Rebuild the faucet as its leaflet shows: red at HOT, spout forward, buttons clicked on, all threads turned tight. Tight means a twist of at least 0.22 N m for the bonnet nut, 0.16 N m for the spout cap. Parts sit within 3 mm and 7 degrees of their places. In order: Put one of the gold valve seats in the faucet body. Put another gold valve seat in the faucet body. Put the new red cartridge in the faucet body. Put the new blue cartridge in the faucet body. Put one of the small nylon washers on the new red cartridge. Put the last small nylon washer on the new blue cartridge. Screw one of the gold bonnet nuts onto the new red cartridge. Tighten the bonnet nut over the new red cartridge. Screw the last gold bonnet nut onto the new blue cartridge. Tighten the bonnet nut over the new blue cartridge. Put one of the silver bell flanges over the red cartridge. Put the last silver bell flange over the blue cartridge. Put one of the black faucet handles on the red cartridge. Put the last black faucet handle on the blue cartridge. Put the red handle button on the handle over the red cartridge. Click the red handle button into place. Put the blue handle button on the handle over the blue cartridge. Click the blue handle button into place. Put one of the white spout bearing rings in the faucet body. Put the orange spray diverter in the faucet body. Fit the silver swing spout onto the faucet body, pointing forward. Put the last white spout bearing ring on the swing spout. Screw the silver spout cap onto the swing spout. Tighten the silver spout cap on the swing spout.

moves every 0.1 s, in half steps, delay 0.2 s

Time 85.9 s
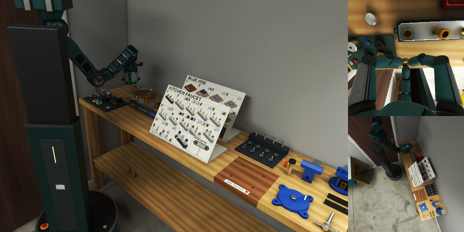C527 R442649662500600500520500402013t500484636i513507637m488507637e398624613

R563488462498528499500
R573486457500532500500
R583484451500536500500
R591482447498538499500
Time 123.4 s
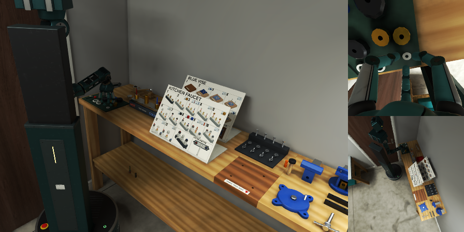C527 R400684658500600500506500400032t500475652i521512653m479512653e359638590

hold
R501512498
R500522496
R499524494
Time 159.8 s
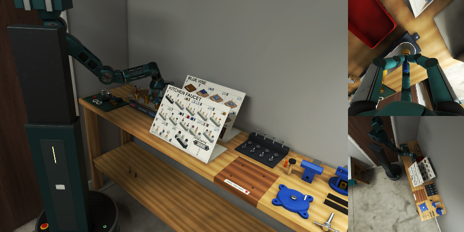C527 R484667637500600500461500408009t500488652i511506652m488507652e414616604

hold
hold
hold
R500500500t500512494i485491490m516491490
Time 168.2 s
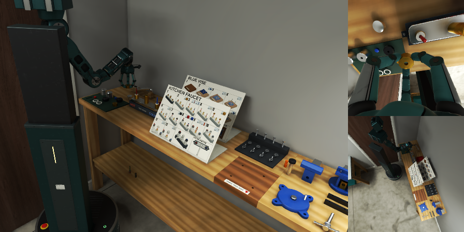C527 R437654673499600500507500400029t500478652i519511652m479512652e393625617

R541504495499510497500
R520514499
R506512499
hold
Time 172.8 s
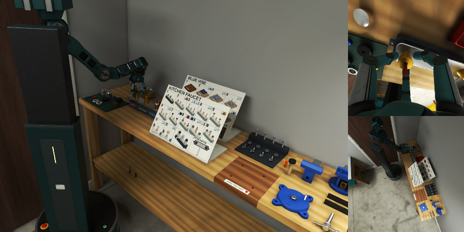C527 R447669672500600500575500434039t500472652i524514652m476514652e408613623

R498500499500544500500t500500501i500500501m501500500
R499500497500590500500t500504499i495497498m506497498
R498500499500610500500t500507498i492495497m510494496
R499500502500614500500t500509496i489494494m513493494
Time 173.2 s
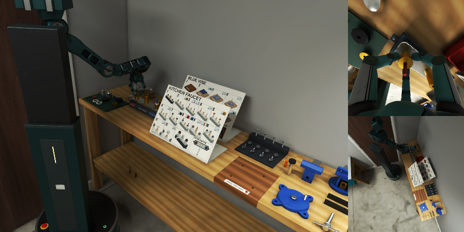C527 R447669672500600500573500432034t500474652i521512652m478513652e405617621

R499500502500614500500t500510496i489494495m513493494
R499498502501614498500t500510495i488493494m514492493
R499498502501612498500t500510496
R499498502501606498500t500507497i491495496m511494495
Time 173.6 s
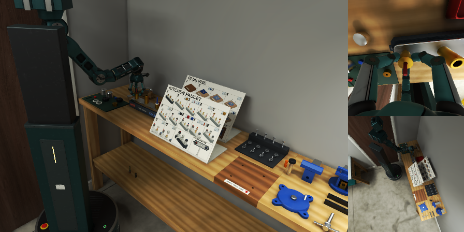C527 R447670671499600499499499400030t500476651i519511651m479512651e394626616

R500498504501566498500t500502499i497498499m504498499
R500498504501516498500t500499500i501500500m499500500
R501498503500456500500t500498500m499501500
R502500501499412502500i500500499
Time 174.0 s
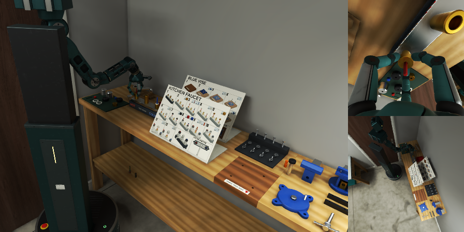C527 R447669672500600500443500418031t500476651i520512651m479512652e389628615

R502502501500390500500
R500502500500386500500
R500500500500386500500i499499500
R502498501500386500500
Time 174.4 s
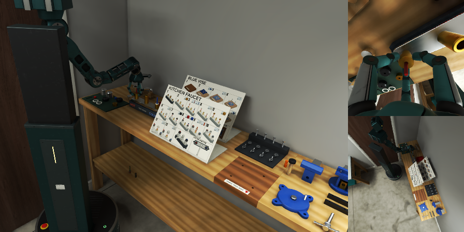C527 R447670672500600500502500400035t500474651i522513651m478513652e397624616

R502498501500386500500
R502500501501394503500t500500502i500500502m499501501
R499500502501434503500t500500501i499500500m502499499
R500500500500484500500t500505498i493496497m509495497
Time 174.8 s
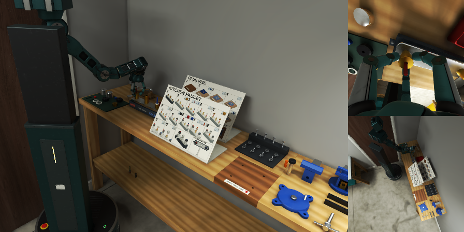C527 R447669672500600500575500434034t500474651i521512651m477513652e408613623

R500500500498544499500t500512495i485492493m516491493
R500498500500588500500t500512495i485492493m517490493
R498498499501610498500t500507498i492495497m511494496
R497498501501614498500
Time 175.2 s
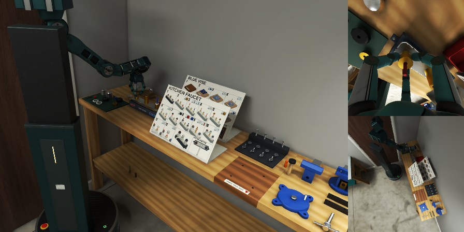C527 R447670672500600499573500432030t500476651i519511651m479512651e405616621

R499498502500614500500t500508497i490494496m512493495
R499498502500614500500t500509496i488493494m514492493
R499498502501614498500t500510496i487492494m515491493
R498498503501606498500t500508497i490494496m512493495
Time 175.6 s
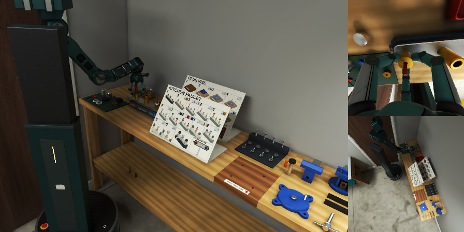C527 R447670672499600499500499400030t500476651i519511651m479512652e394625616

R500498504501566498500t500502500i497498499m504498499
R500498504501516498500t500499500i501500500m499500500
R501500503500458500500t500498500m499501500
R499502502497412501500t500497500i500500499m498501500
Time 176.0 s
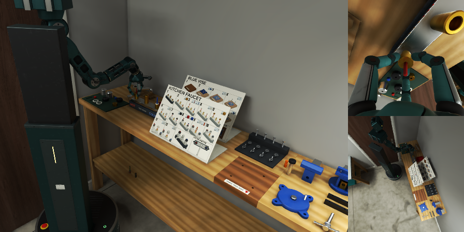C527 R447669672499600501444500417031t500476652i520512652m479512652e389628615

R502500501498390499500
R502500501500386500500t500499500
R500500500502386501500t500501500
R500500500502386501500t500501500
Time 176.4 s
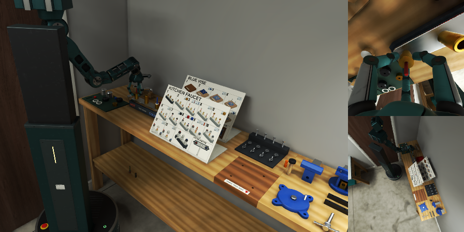C527 R447669672500600499502499400036t500473652i522513652m477513652e397624617

R500500500500386500500
R502498501500394500500t500501501i502501501m502499500
R499498502499434502500t500502500i498499500m504498499
R500500500499484502500t500507498i491495497m510494496
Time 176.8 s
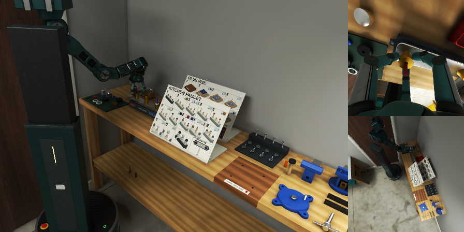C527 R447670672500600500575500434035t500474652i521512651m477514652e407614623

R500500500500544500500t500511495i486492494m515492493
R500500500501590498500t500507497i491495496m511494495
R500500500501610498500i493496497m510494496
R500498500500614500500i492495496m511494495
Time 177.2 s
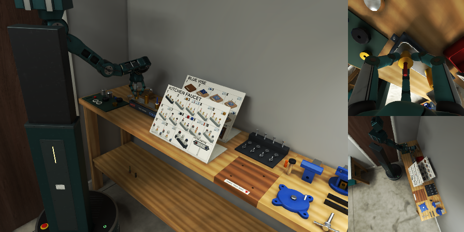C527 R447670672500600499573500432030t500477651i519511651m479512652e405617621

R499498502500614500500t500508496i490494495m513492494
R499498502500614500500t500510496i488493494m514491493
R497498501501614498500t500510496i487493494m515491493
R499498502501604498500
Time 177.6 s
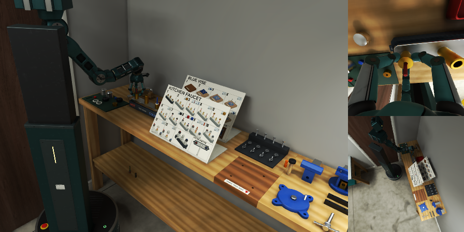C527 R447670672499600499499499400030t500477651i519511651m479512652e394625616

R498498503501568498500
hold
hold
hold
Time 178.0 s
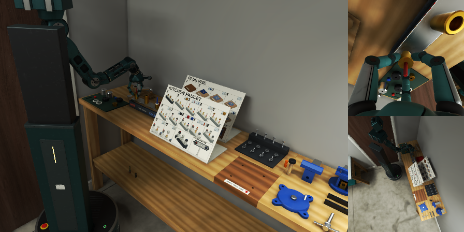C527 R447670672500600500442500418030t500477651i519511651m479512651e389628615

R501498503500498500500t500505498i493496497m507495497
R501498503500490500500t500499500i499500500m501500500
R499498502500452500500i501500500m499500500
R499500502499410502500t500498500i501501500m499501500
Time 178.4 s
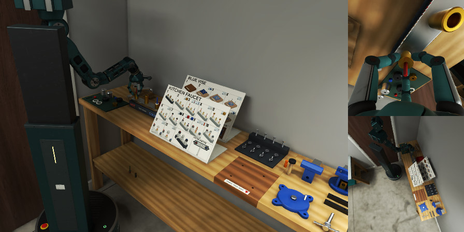C527 R447670672500600500443500418030t500477651i520511651m479512652e389628615

R502500501499388502500
R502500501500384500500
R500500500500386500500
R500500500500386500500
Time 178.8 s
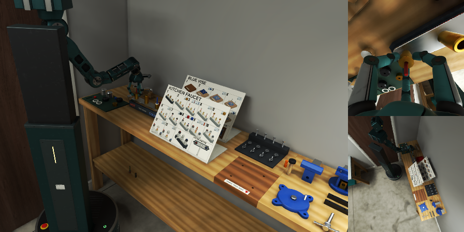C527 R447669672500600500503500400035t500475651i522513652m477513652e397624617

R500500500500386500500
R502500501501394503500t500500501i499500501m501499501
R501500503501434503500t500501500i497498499m503498499
R500498500500484500500t500507498i491495496m510494496
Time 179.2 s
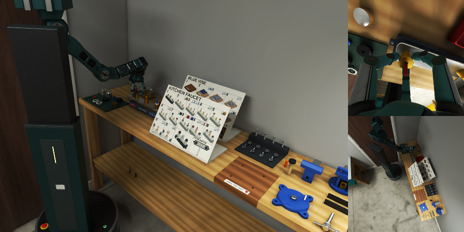C527 R447670672500600500575500434035t500474651i522513652m477513652e408613623

R498500499498544499500t500510496i487492494m515492493
R500500500500590500500t500507497i491495496m511494495
R500498500500612500500
R498498499501614498500t500508497i490494496m512493495
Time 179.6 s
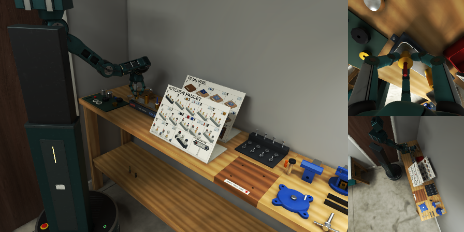C527 R447670672500600499573500432030t500476651i519511651m479512652e405616621

R497498501501612498500t500509497i488493495m513492494
R497498501500614500500t500511496i487492494m515491493
R499498502500614500500
R499498502501606498500t500508497i490494495m511493495
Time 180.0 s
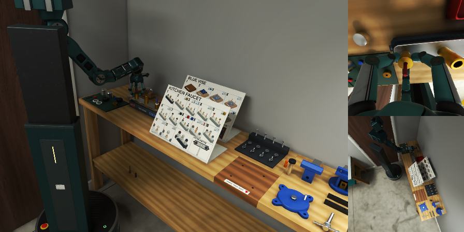C527 R447670672500600500500500400030t500476651i519511651m479512652e394626616

R498498503501566498500t500502499i496498499m504498499
R498498503501516498500t500499500i501500500m499500500
R500498504500456500500t500498500m499501500
R499500502497412501500t500498500i501500499m498501500
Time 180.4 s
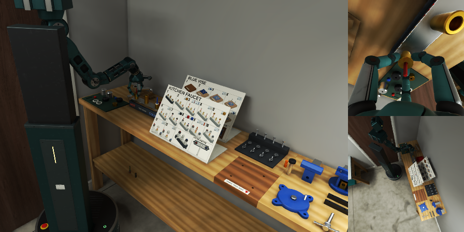C527 R447670672500600501443500418031t500476651i520512652m479512652e389628615

R502502501498390499500
R500502500500386500500
R500500500501386503500
R500498500499386502500i499499500
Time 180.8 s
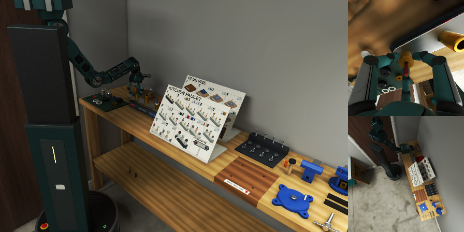C527 R447670672500600500502500400035t500474652i522513651m477513652e397624616

R502498501500386500500
R502500501502394501500t500501501i500500501m502499500
R500500500502434501500t500501500i498499500m503498499
R500500500500484500500t500506498i492495497m510494496
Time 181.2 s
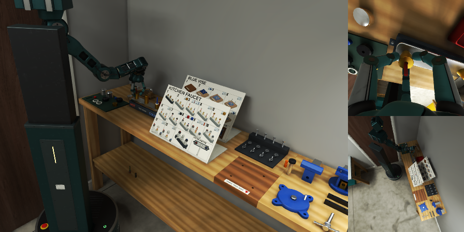C527 R447670672500600500575500434035t500474652i521512651m477514652e408613623

R500500500498544499500t500510496i487492494m515492494
R500498500500588500500t500508497i491495496m511494495
R500498500500610500500
R500498500500614500500i491495496m511493495
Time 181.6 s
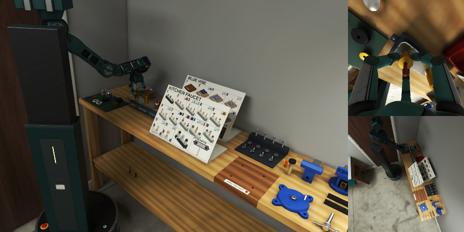C527 R447670672500600499573499432030t500476651i519511651m479512652e405617621

R497498501501614498500t500509497i490494495m513492494
R497498501501614498500t500510496i488493494m514491493
R499498502501614498500i487493494m515491493
R499498502501606498500t500508497i490494496m511493495
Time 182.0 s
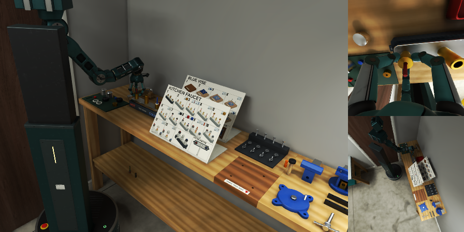C527 R447670672500600499499499400030t500477651i519511651m479512652e394626615

R498498503501566498500t500503499i497498499m504498499
R500498504500516500500t500499500i501500500m499500500
R501498503499456502500t500498500m499501500
R500500500499410502500i500500499m498501500
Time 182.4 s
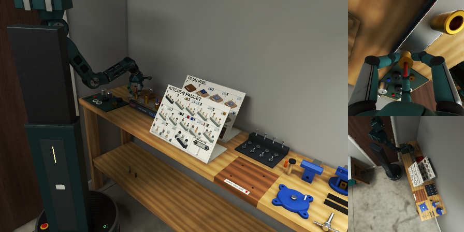C527 R447670672500600500443500418031t500476651i520512652m479512652e389628615

R500500500500390500500t500498500i500500499
R500502500500386500500t500499500
R500500500500386500500
R500500500500386500500
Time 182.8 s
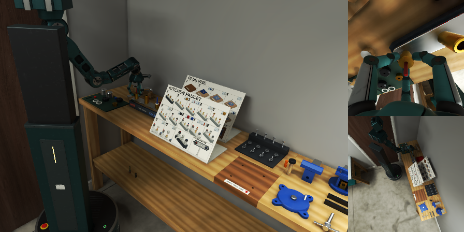C527 R447670672500600500502500400035t500474652i522513651m477513652e397624617

R502500501500386500500
R502500501501394503500t500501501i500500501m502499500
R499498502501434503500t500501500i499499500m503498499
R499498502500484500500t500506498i492495497m509495496
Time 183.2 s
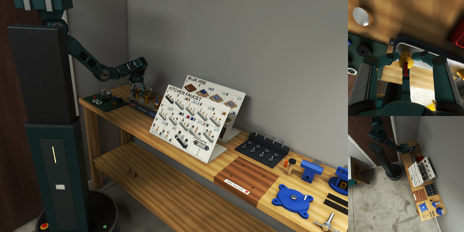C527 R447670672500600500575499434036t500474652i522513651m477513652e408613623

R500500500498544499500t500510496i487492494m514492494
R500500500500590500500t500508497i490494496m512493495
R498498499501610498500t500506498i493496497m511494496
R498498499501614498500t500507498i492495497
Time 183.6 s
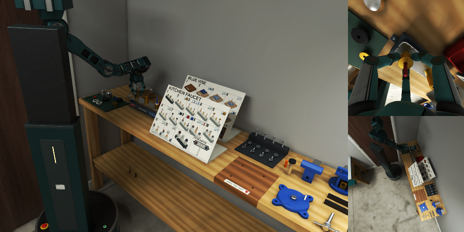C527 R447670672500600499573500432030t500476651i519511651m479512651e405616621

R499500502500614500500t500508497i490494496m512493495
R499500502500614500500t500510496i488493494m514492493
R497498501501614498500m515491493
R499498502501606498500t500507497i490495496m512493495
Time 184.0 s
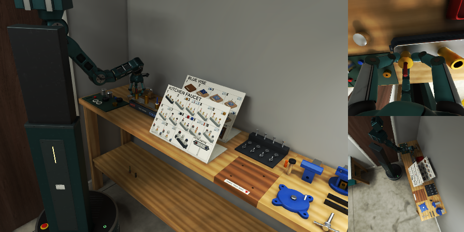C527 R447670672499600499500499400030t500477651i519511651m479512652e394625616

R498498503501566498500t500503499i497498499m504498499
R500498504501516498500t500499500i501500500m499500500
R499500502500458500500t500498500m499501500
R500500500497412501500t500498500i500500499m498501500
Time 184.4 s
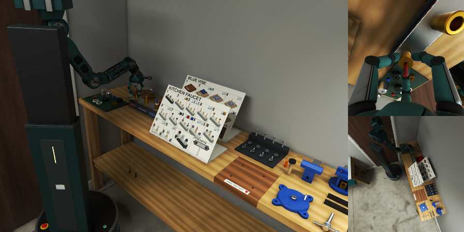C527 R447670672500600501444500417031t500477651i520512652m479512652e389628615

R502500501498390499500
R502502501500386500500
R500502500502386501500
R500500500502386501500
